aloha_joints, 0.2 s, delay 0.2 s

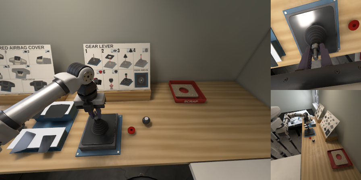R joints -101 101 76 122 72 96 -35, 548 241 156, 0 -1 -100, 20 -98 1, 21. Torso joints 614. Base. Camera 254 13 576, 76 12 -63, 15 -99 0
[-1.762, 1.771, 1.325, 2.126, 1.263, 1.669, -0.606, 0.19, 0.614, 0.000, 0.000, 0.000]

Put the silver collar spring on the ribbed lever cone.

[-1.763, 1.760, 1.346, 2.136, 1.284, 1.655, -0.609, 0.15, 0.614, 0.000, 0.000, 0.000]
